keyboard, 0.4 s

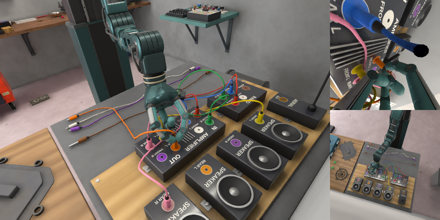R -2 352 333, 29 58 -76, 20 -81 -54, 15, tips 0 29 105, 8 4 147, -8 5 147. Base. Camera 436, -5 61 79, 100 8 0

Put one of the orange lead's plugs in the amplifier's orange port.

> f4 x1
